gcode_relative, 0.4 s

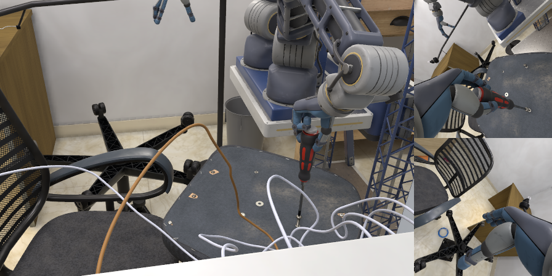R 521 8 951, 0 0 -100, 100 0 0, 81, tips 13 -10 103, 18 89 104, 3 90 105, -11 90 102. L 335 580 872, 2 -4 -100, -31 95 -5, 21, tips 13 -20 104, 19 -53 105, 5 -55 105, -8 -36 47. Camera 651 1224 1289, -16 -84 -51, -98 18 1

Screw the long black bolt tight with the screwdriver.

T1 G91 G1 X0.1 Y-0.3 Z0.0
T2 G91 G1 X2.7 Y0.1 Z1.0 A0.2 B0.0 C41.3 S6.6
